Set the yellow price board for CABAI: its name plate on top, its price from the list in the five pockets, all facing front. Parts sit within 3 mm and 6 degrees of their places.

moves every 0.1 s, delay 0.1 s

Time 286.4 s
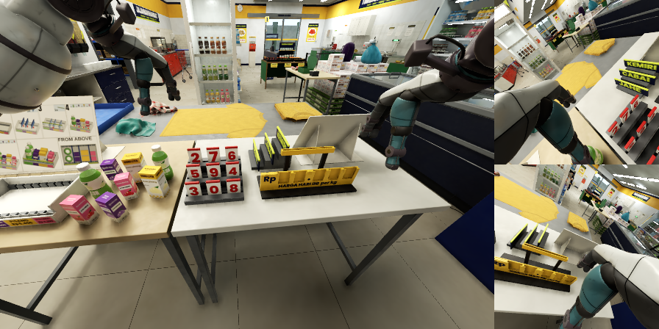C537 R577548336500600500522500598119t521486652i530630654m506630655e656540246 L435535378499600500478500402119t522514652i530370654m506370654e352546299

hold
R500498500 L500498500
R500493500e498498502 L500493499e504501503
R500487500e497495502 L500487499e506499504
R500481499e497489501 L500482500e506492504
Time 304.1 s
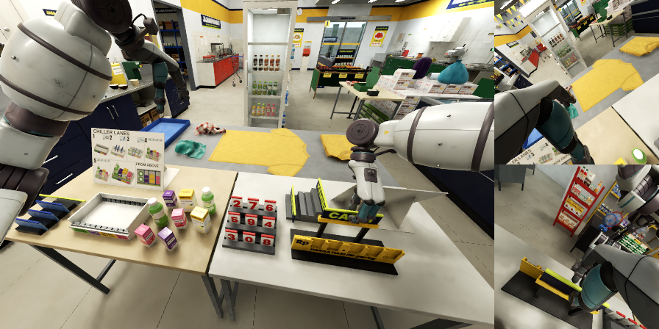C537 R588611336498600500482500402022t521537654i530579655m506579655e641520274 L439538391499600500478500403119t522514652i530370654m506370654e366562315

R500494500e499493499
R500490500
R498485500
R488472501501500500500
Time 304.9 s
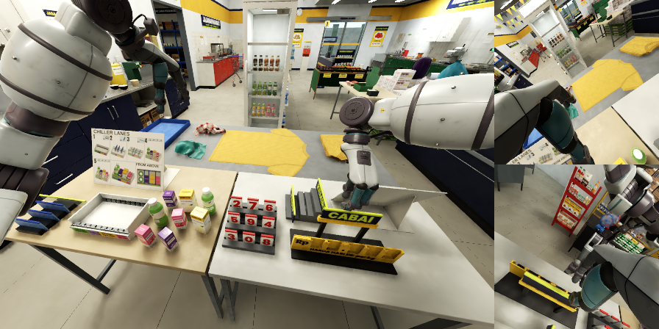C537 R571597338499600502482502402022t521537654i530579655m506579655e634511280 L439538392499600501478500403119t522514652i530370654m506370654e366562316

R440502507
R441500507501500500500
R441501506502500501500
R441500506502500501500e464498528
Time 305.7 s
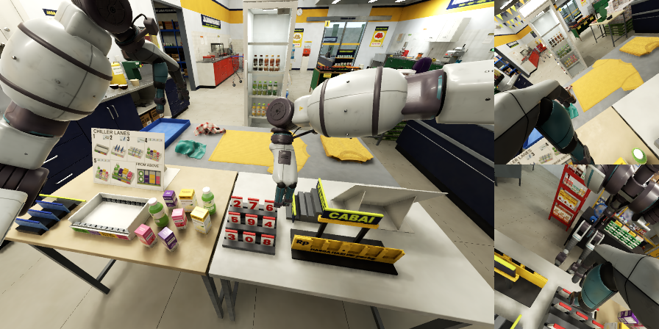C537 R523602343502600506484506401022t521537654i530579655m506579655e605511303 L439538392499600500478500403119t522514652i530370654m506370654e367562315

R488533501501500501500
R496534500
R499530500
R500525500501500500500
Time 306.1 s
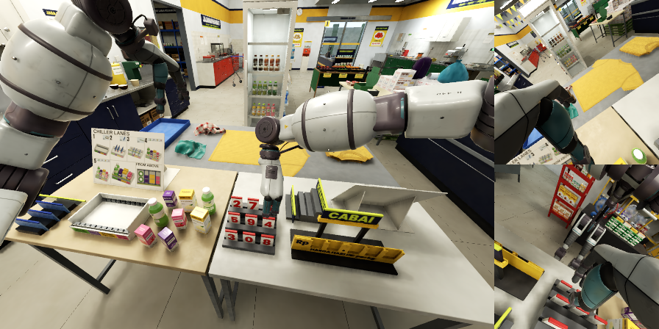C537 R519616343501600506484506401022t521537654i530579655m506579655e602519307 L439538392499600500478500403119t522514652i530370654m506370654e366562315

R500520500
R500511500
hold
hold
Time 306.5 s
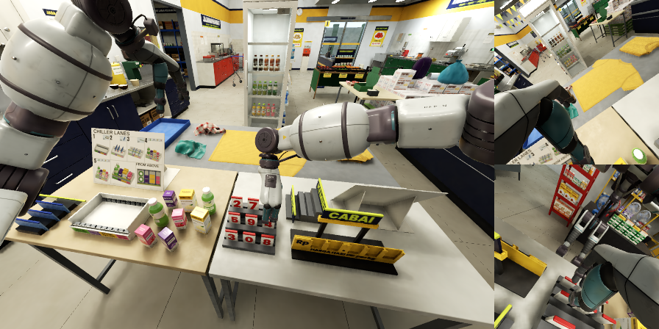C537 R520621343501600507484507402022t521537654i530579655m506579655e601522308 L439538392499600500478500403119t522514652i530370654m506370654e366562315

R502507502500499500500
R504515505
R504520506500499500500e495508504
R503520505e496507503
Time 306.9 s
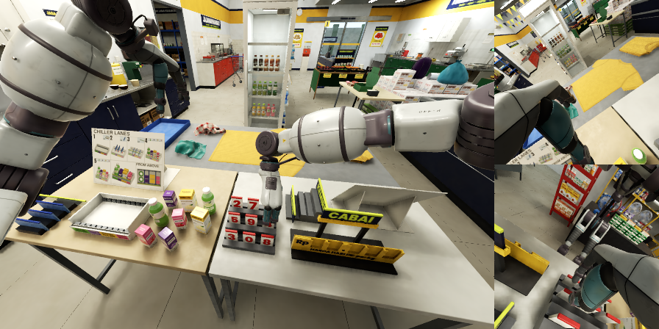C537 R521627345501600507485507401022t521537654i530579655m506579655e600524309 L439538392499600500478500403119t522514652i530370654m506370654e366562315

R501518502500499500500
R501515500
R500509499
hold
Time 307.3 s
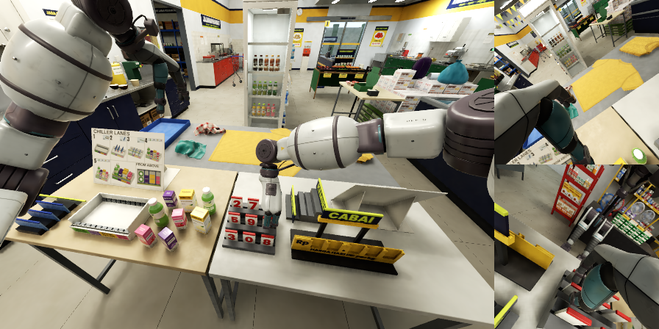C537 R521633345501600506486507401022t521537654i530579655m506579655e599528310 L439538392499600500478500403119t522514652i530370654m506370654e366562315

R500500500
hold
Rt500504500i500497500m500498500
Rt500507500i500493500m500495500
Rm500495500
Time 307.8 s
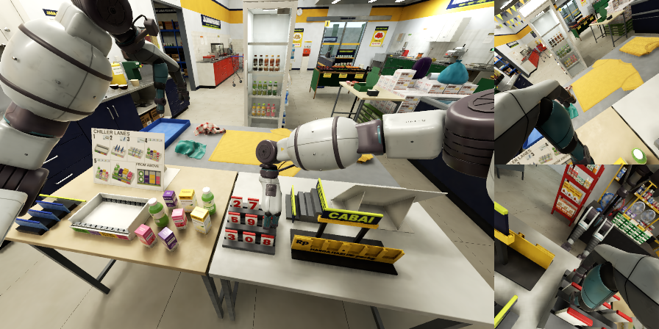C537 R521633345501600507486507401016t521540654i529576655m506577655e599528310 L439538392499600500478500403119t522514652i530370654m506370654e366562315

Rt500506500i500493500m500495500
Rt500506500i500493500m500495500
Rt500506500i500493500m500495500
Rt500504499i500497499m500495500
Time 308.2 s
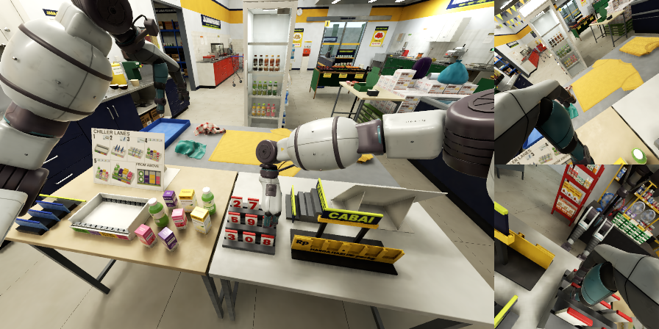C537 R521633345501600507486507401004t521546654i530569656m506571655e599528310 L439538392499600500478500403119t522514652i530370654m506370654e366562315

Rt500501499m500495500
Rt501507498i500493498m500499499
Rt501514496i500489497m500498498
Rt502520494i500486496m500497498
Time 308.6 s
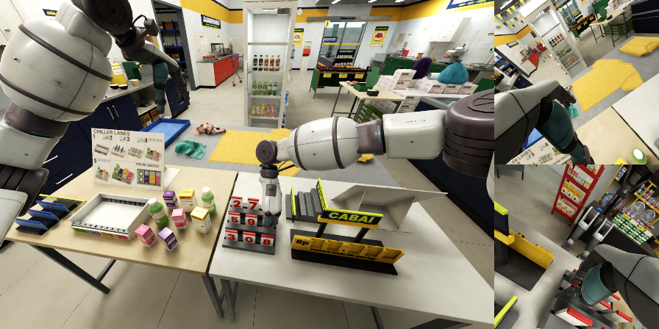C537 R521633345501600507486507401002t521546654i530568656m506569655e599528310 L439538392499600500478500403119t522514652i530370654m506370654e366562315

Rt502520493i499486494m500495497
R500498500
R500491501
R500481501i500485495
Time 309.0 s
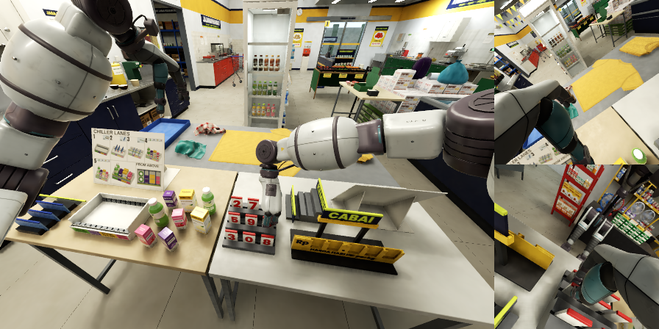C537 R521632345501600506486506401000t521548653i529568655m505569654e600527310 L439538392499600500478500403119t522514652i530370654m506370654e366562315

R500467500501500500500
R501456499
R503448498501500500500
R507447495e511467486
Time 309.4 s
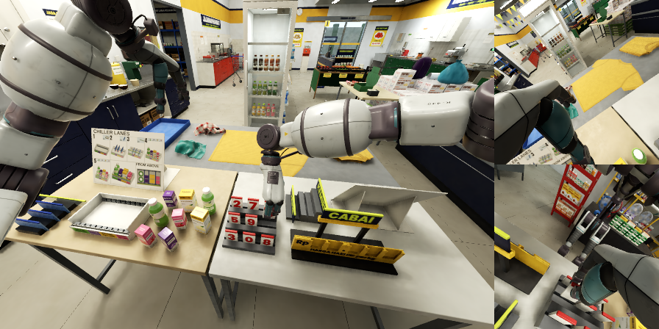C537 R522614345501600508486508401000t521548653i531567656m505570654e603518306 L439538392499600500478500403119t522514652i530370654m506370654e366562315

R520456487501500500500
R535469478501500499500
R546484472501500500500
R550496469501500500500
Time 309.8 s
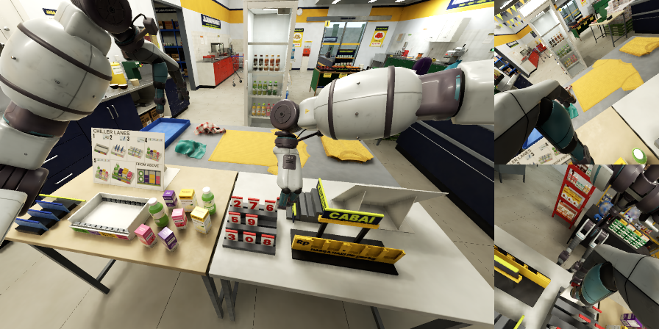C537 R535599336501599511486511402000t521548653i531567656m505570654e617507294 L439538392500600500478500403119t522514652i530370654m506370654e366562315

R550502469e542497463
R548504471501500499500e540497461
R542512477501500499500e532503468
R535522484
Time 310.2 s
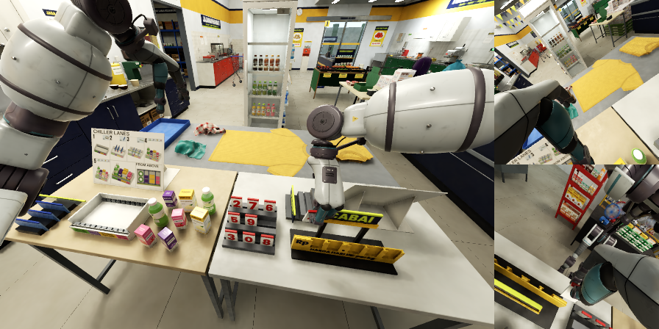C537 R555601325501599513486513402000t521548653i531567656m505570654e634507278 L439538392500600501478500403119t522514652i530370654m506370654e366562316

R523530494500500499500
R513531503
R506526505
R502518505
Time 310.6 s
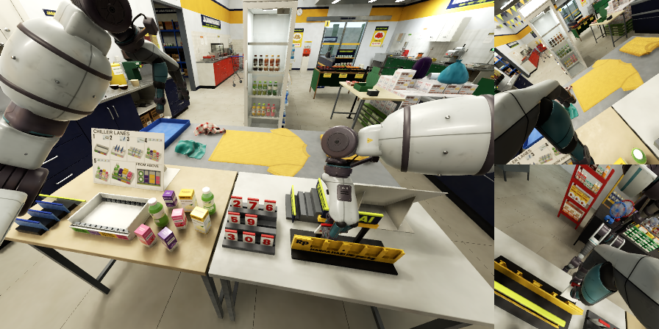C537 R562613323502599513486513402000t521548653i531567656m505570654e637514276 L439538391499600500478500403119t522514652i530370654m506370654e366562315

R499509503501500500500
R499504500
hold
hold
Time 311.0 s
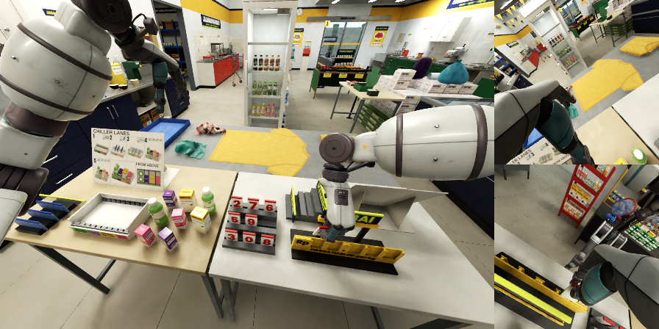C537 R562616324502599514486514402000t521548653i531567656m505570654e637515278 L439538392499600500478500403119t522514652i530370654m506370654e366562316

hold
R500500501
hold
R500501500497502499500
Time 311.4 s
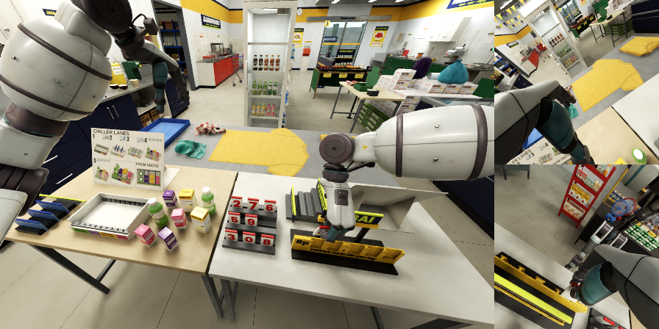C537 R563616324502599514486514402000t521548653i531567656m505570654e637515277 L439538391499600500478500403119t522514652i530370654m506370654e366562315

R500502501494503499500
R500503503493503499500
R500502502494503499500
R500501501e495499505
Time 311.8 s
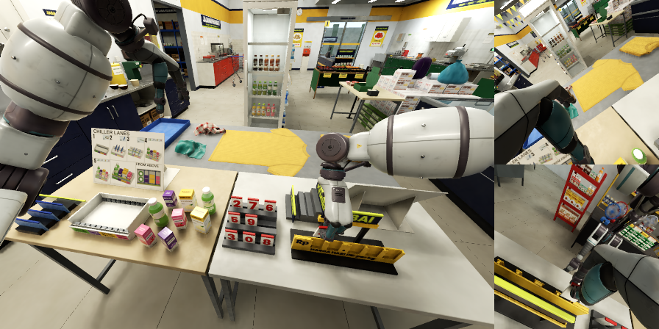C537 R563617324504600505482505402000t521548653i531567656m505570654e635517281 L439538391499600500478500403119t522514652i530370654m506370654e366562315

R500500500499501500500t503517494i498485494m501494497
hold
hold
hold
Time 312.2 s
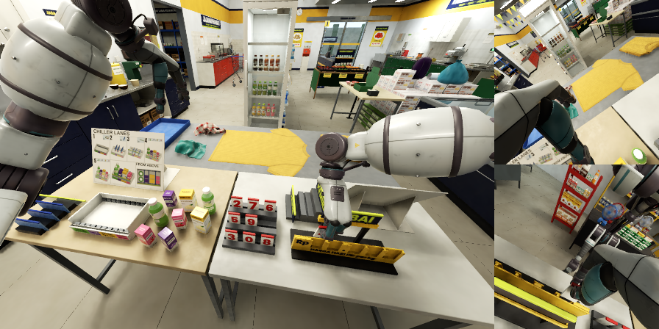C537 R563617325504600504481504402000t521548653i529567656m506569654e634516281 L439538392499600500478500403119t522514652i530370654m506370654e366562316

hold
R499502500499501500500
R499503498
R499504498
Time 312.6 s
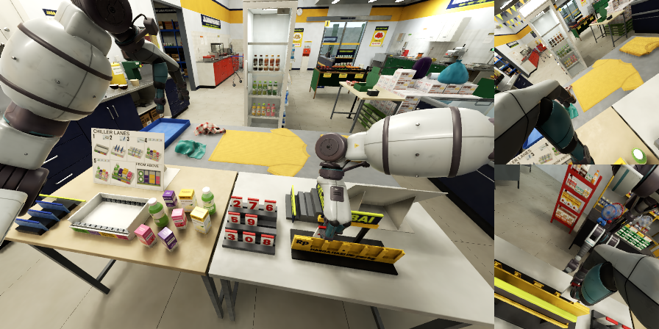C537 R562618324504600503480503402000t521548653i529567656m506569654e634517281 L439538392499600500478500403119t522514652i530370654m506370654e366562315

R500505499
R500507500
R500508501
R500508501
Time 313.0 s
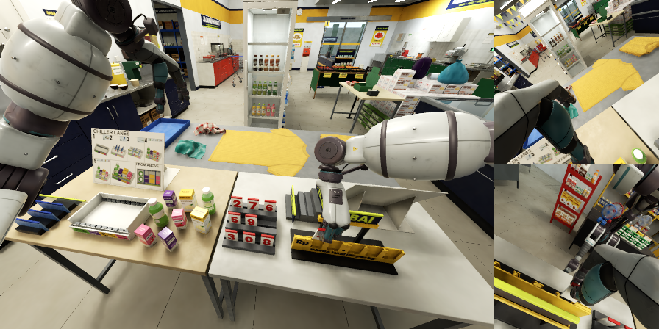C537 R562621324504600503480503402000t521548653i529567656m506569654e634518282 L439538392499600500478500403119t522514652i530370654m506370654e366562315

R500506500
R500503499
R500501499
hold
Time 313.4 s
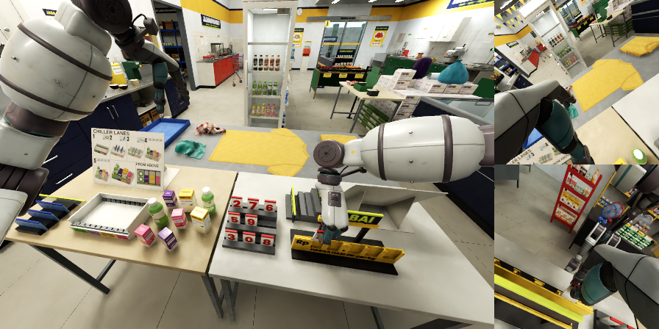C537 R562622324504600503480503402000t521548653i529567656m506569654e634519283 L439538392499600500478500403119t522514652i530370654m506370654e366562315

hold
R500503502501500498500
R499506503502501497500
R499510502505501498500
R500514501508500499500
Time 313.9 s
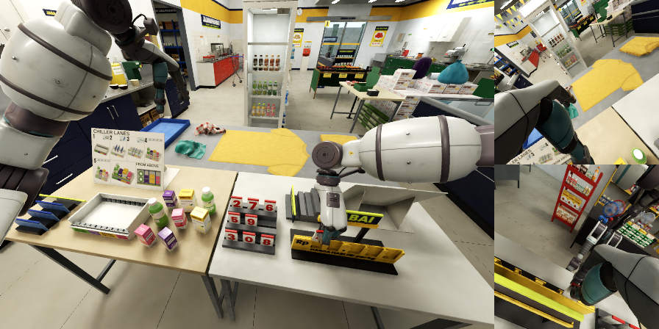C537 R562624325506600505479506402000t521548653i529567656m506569654e633520283 L439538392499600500478500403119t522514652i530370654m506370654e366562315

R501517500509500499500
R500517500508500499500e502501498
R500513501505500499500
R500508501
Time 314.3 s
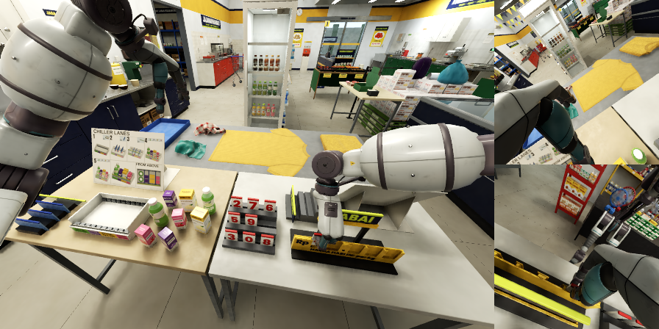C537 R562631326508598516480518404001t521547654i529567655m506569653e634521283 L439538392499600501478500403119t522514652i530370654m506370654e366562316

R500504501502500500500m500495499
hold
R500502501
hold
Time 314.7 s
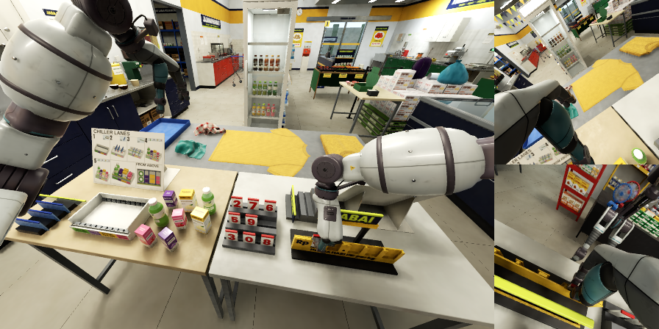C537 R562632326508598518480519404001t521546654i529567655m506569654e635521283 L439538392499600500478500403119t522514652i530370654m506370654e366562316

Rt502515496i500490496m500497499
R500501501t501505499i500497499m500499500
Rt500500499i500501500m500501500
R500500500t500500499
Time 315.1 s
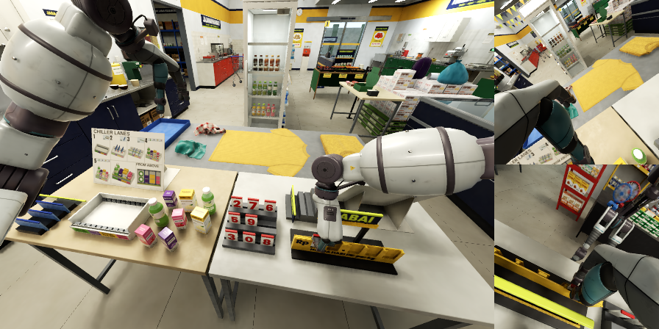C537 R562632326508598518480519404003t521545654i529567655m506569654e635521282 L439538392499600500478500403119t522514652i530370654m506370654e366562316

R500499499i500501500m500501500
R499496498t501500500i500501500m500501500
R499494498t500498500i500503500m500503500
R499490498t500494500i500509499m500507500
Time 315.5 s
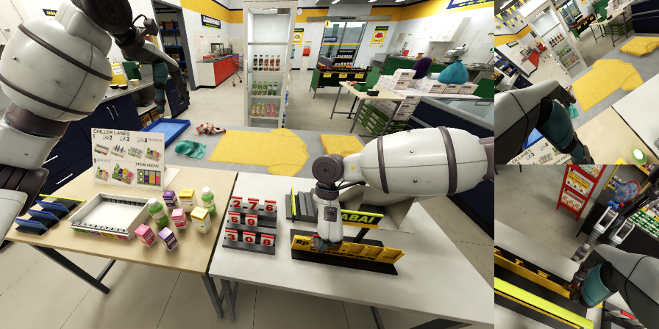C537 R562631325508598518480520404006t521543654i529569655m506570654e635520282 L439538392499600500478500403119t522514652i530370654m506370654e366562315

R499487497t500491499i500511499m500510500
R499482498i500508499m500507500
R499477498499499500500t500498499m500503500e502486494
R497466495t500501500e501480492
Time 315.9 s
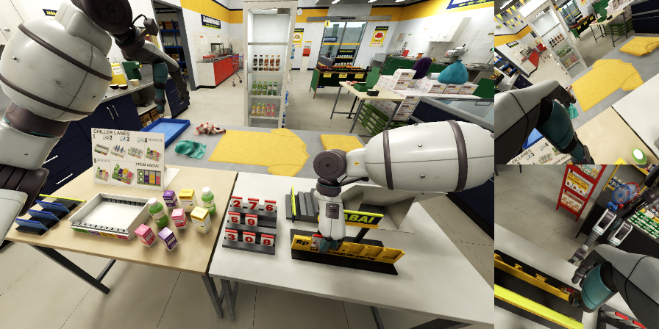C537 R562625324508598518480520404024t521535653i529579654m506580654e636516280 L439538392499600500478500403119t522514652i530370654m506370654e366562315

R490459494498499501500e500479493
R474469509498499502500e484486512
R459487526497499501500t500501500
R450497538497498501500
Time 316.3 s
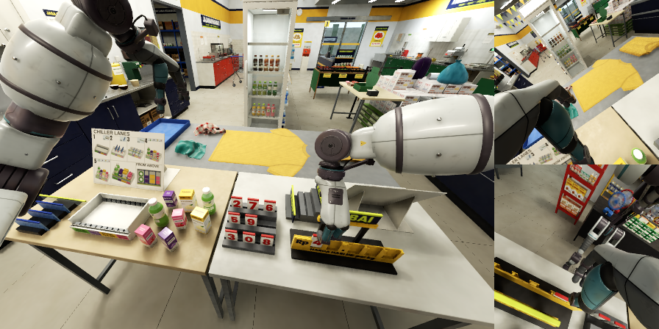C536 R554611326506598516481517403022t521536653i529579654m506579654e629510285 L439538392499600501478500403119t522514652i530370654m506370654e366562316

R449501540497498501500
R450501539497498502500e453509539
R451500537498499502500e451509536
R451500536498499502500e451510532
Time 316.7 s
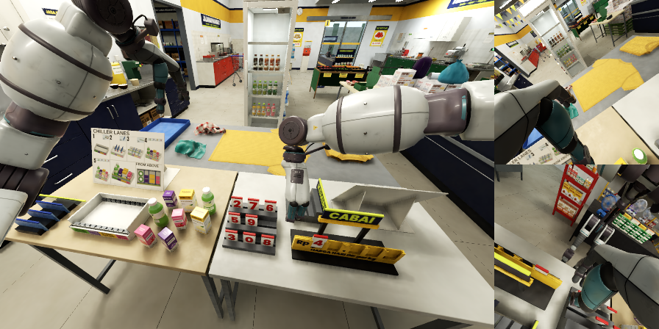C537 R532610342504599511483511402022t521537653i529579654m506579654e608514302 L439538392499600500478500403119t522514652i530370654m506370654e366562315

R451501536498498502500
R454502535499498501500
R461505531499499501500
R475510520500499501500
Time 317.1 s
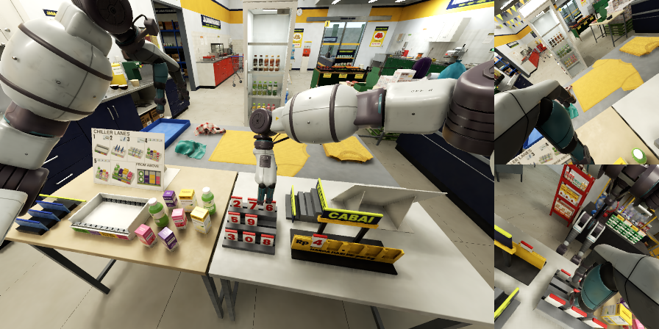C537 R512611357502600507485507401022t521537653i529579654m506579654e587521314 L439538392499600500478500403119t522514652i530370654m506370654e366562315

R489514509
R498510502501500501500
hold
R501501501
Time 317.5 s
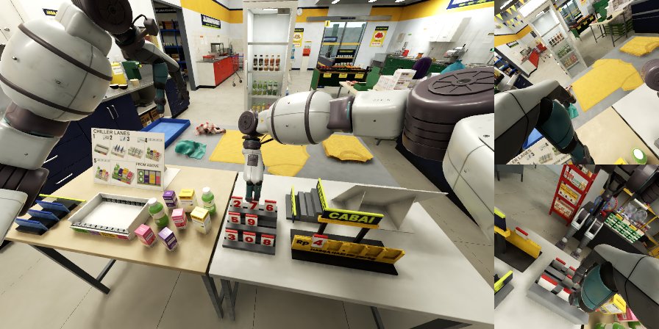C537 R506615361501600507486507401022t521537653i529579654m506579654e583524316 L439538392499600500478500403119t522514652i530370654m506370654e366562315

hold
R500502500
R500509500
R500518501
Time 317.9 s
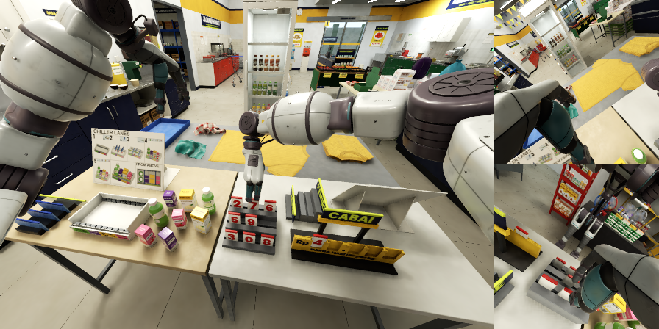C537 R507616361501600507486507401022t521537653i529579654m506579654e584525316 L439538392499600500478500403119t522514652i530370654m506370654e366562315

R500522501
R500519500
R500511500
hold
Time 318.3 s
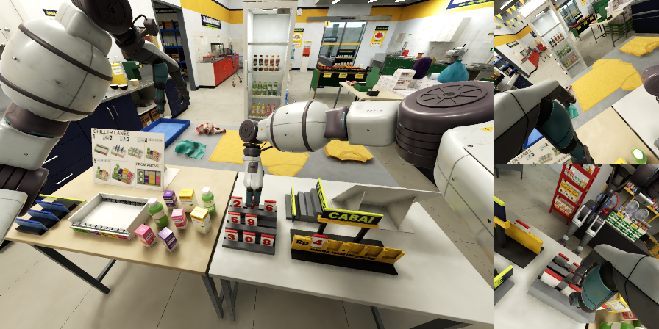C537 R506624361501600507486507401022t521537653i529579654m506579654e582530317 L439538392499600500478500403119t522514652i530370654m506370654e366562315

hold
hold
Rt500501500m500499500
Rt500504500i500496500m500496500
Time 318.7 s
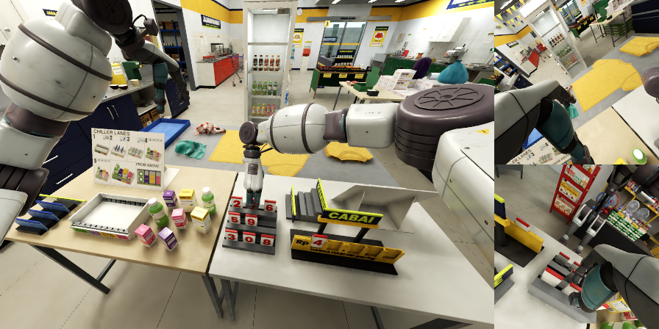C537 R506624362501600507486507401022t521537653i529579654m506579654e583529317 L439538392499600500478500403119t522514652i530370654m506370654e366562316

hold
Rt500504500m500496500
Rt500504500i500496500m500496500
Rt500504500m500496500
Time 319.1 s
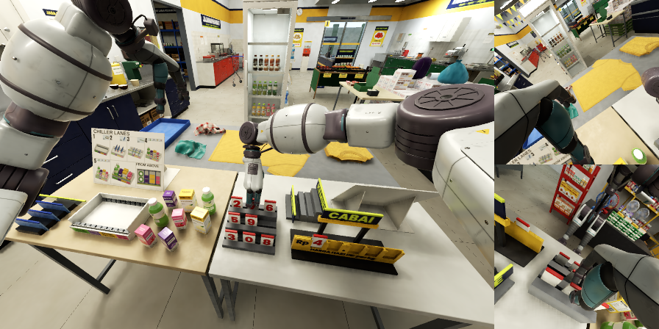C537 R506624362501600507486507401012t521542653i529575654m506574654e583529317 L439538392499600500478500403119t522514652i530370654m506370654e366562315

Rt500504500i500496500m500496500
Rt500504500i500496500m500496500
Rt500504500i500496500m500496500
Rt500501500i501500500m500501500
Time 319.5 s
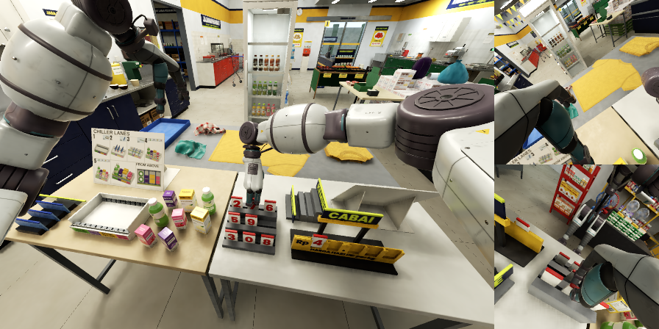C537 R506624362501600507486507401006t521545654i529571655m506570655e583529317 L439538392499600500478500403119t522514652i530370654m506370654e366562315

Rt501507498i500497499m500499499
Rt501513495i500493497m500497498
R500499500t502516494i499490496m500495497
R500489500t501514495m501494498e499490499
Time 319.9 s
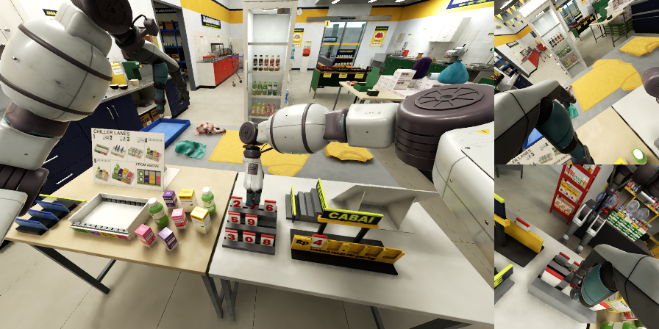C537 R506624362501600507486507401003t522547653i530571654m505571654e583529317 L439538392499600500478500403119t522514652i530370654m506370654e366562315

R500477500t501514495i500490496m501494498
R500461500
R503452497
R517453489
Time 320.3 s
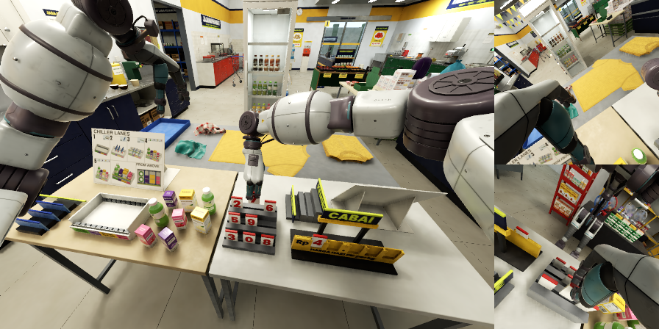C537 R507609361501600507486507401003t521547652i530570654m506571654e585520315 L439539392499600500478500403119t522514652i530370654m506370654e366562315

R534465479
R547481471500500500500e549480474
R554494467e551485471
R556500465e552491468
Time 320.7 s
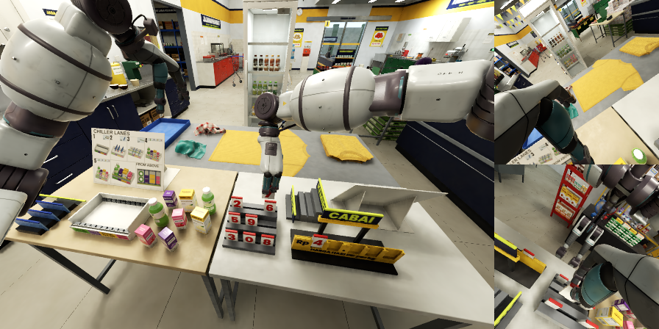C537 R525599350501600508486508401003t521547652i530570654m506571654e604511304 L439538392500600500478500403119t522514652i530370654m506370654e366562315

R556500465
R555502464
R555501464
R556501465e545499458
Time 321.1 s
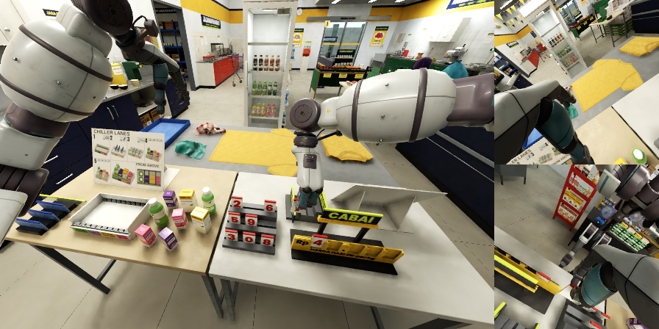C537 R549599335501600509486509401003t521547652i530570654m506571654e626510287 L439539392500600500478500403119t522514652i530370654m506370654e366562315

R555503466500500499500e541499456
R551509470e536504459
R546518476e531511465
R533528488e518514482
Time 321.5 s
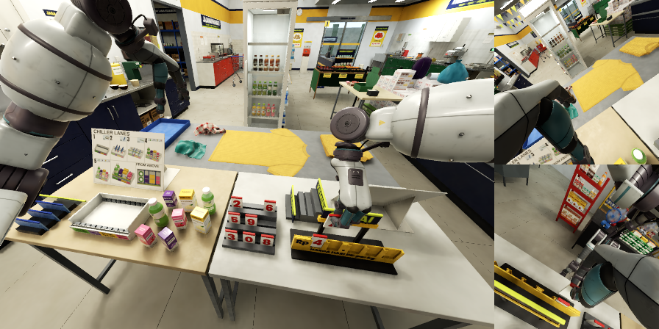C536 R571602322501600509486509401003t521547652i530570654m506571654e642511269 L439538392499600500478500403119t522514652i530370654m506370654e366562316

R519533499
R508531504
R503523506
R500511504t502514496i499491497m500493497
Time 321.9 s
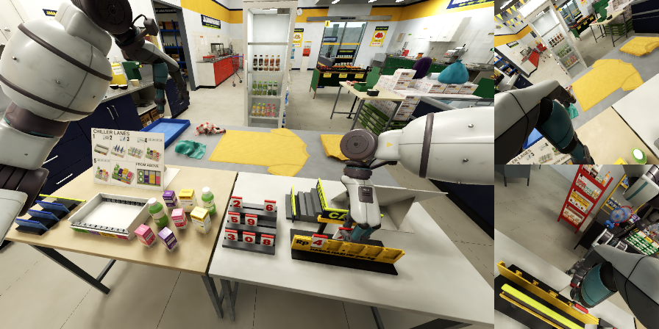C537 R576614322501600508486508401003t521547652i530570654m506571654e644517269 L439538392499600500478500403119t522514652i530370654m506370654e366562315

R500505500
hold
hold
R500500501
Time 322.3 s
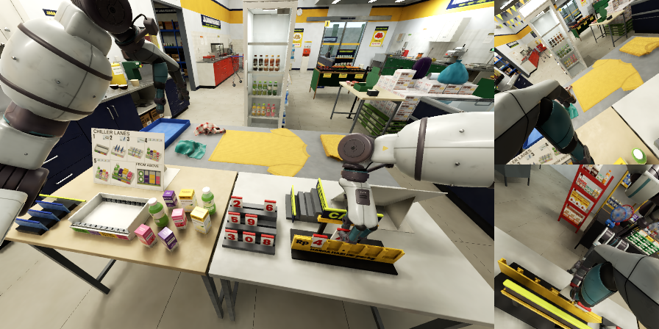C537 R576616323501600509486509401003t522547653i529571654m506570654e644518270 L439538392499600501478500403119t522514652i530370654m506370654e366562316

hold
hold
hold
R499502499502497500500
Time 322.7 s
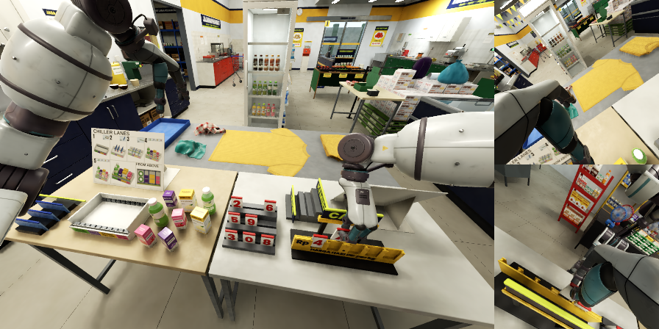C537 R576616323501600508486509401003t522547653i529571654m506570654e644518270 L439538392499600500478500403119t522514652i530370654m506370654e366562315

R498504498503495499500
R498505498
R498505500
R500507501
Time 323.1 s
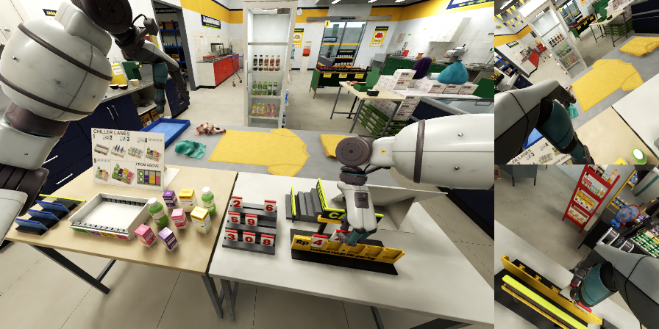C537 R576618322502599511491511401003t522547653i529571654m506570654e643518271 L439538392499600500478500403119t522514652i530370654m506370654e366562316

R501508500
R500508500
R500507500
hold
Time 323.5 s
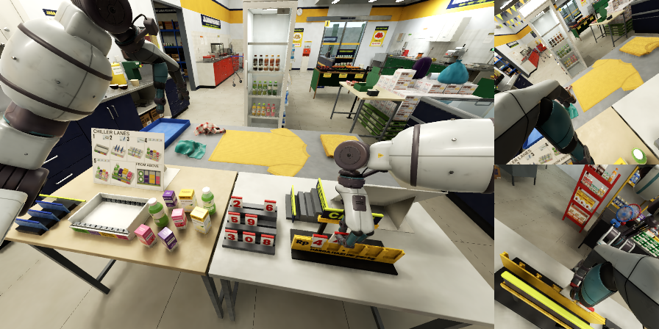C537 R576621323502599511490511401003t522547653i529571654m506570654e643520272 L439538392499600500478500403119t522514652i530370654m506370654e366562315

hold
hold
R501503500501500500500
R501506501
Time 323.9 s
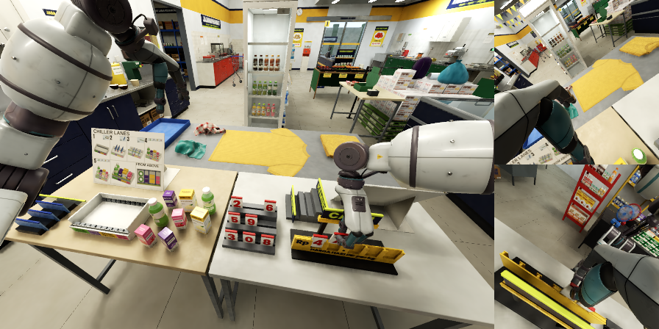C537 R576622323502599512490512401003t522547653i529571654m506570654e643521271 L439538392499600500478500403119t522514652i530370654m506370654e366562315

R501511501503500500500e501501499
R501514501504500500500
R500515501504500500500
R500516501504500500500
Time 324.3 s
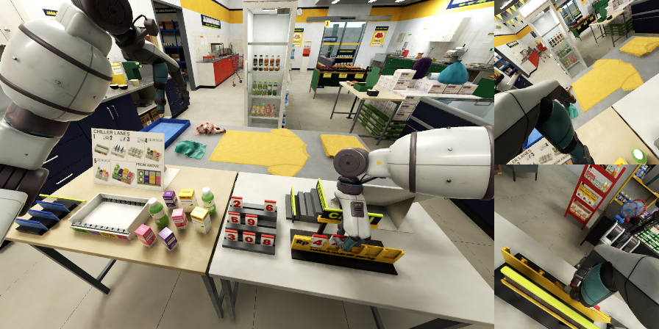C537 R576628323502599516490516402003t522546653i529570654m506569654e644522271 L439538392499600500478500403119t522514652i530370654m506370654e366562315

R500513500
R500508500
R500504500
hold
